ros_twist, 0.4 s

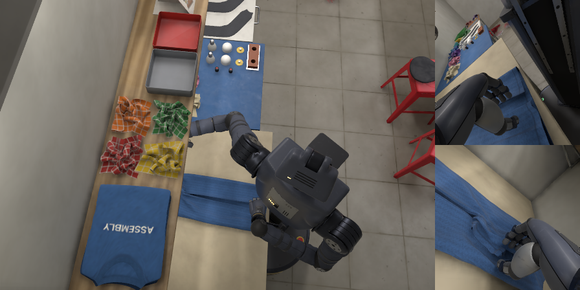R 274 -510 53, 18 11 -98, 82 53 21, 30, tips 14 24 124, 21 69 126, 4 70 126, -13 69 122, -28 71 110. L 100 -68 58, -6 -5 -100, 79 61 -7, 37, tips 15 -21 125, 21 -73 125, 4 -73 125, -13 -74 122, -28 -76 109. Base. Camera 541 49 1784, -29 -27 -92, -70 72 1

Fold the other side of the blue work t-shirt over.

right_twist: {linear: {x: 0.004, y: -0.003, z: -0.037}, angular: {x: 0.00, y: 0.00, z: 0.00}}
right_gripper: {position: 0.029}
right_thumb: {thumb_x: 0.000, thumb_y: 0.000, thumb_z: 0.000}
right_index: {index_x: 0.000, index_y: 0.000, index_z: 0.000}
right_middle: {middle_x: 0.000, middle_y: 0.000, middle_z: -0.002}
right_ring: {ring_x: 0.000, ring_y: 0.000, ring_z: 0.000}
right_little: {little_x: 0.000, little_y: 0.000, little_z: 0.000}
left_twist: {linear: {x: 0.000, y: 0.000, z: 0.000}, angular: {x: 0.00, y: 0.00, z: 0.00}}
left_gripper: {position: 0.037}
left_thumb: {thumb_x: 0.000, thumb_y: 0.000, thumb_z: 0.000}
left_index: {index_x: 0.000, index_y: 0.000, index_z: 0.000}
left_middle: {middle_x: 0.000, middle_y: 0.000, middle_z: 0.000}
left_ring: {ring_x: 0.000, ring_y: 0.000, ring_z: 0.000}
left_little: {little_x: 0.000, little_y: 0.000, little_z: 0.000}
cmd_vel: {linear: {x: 0.000, y: 0.000}, angular: {z: 0.000}}
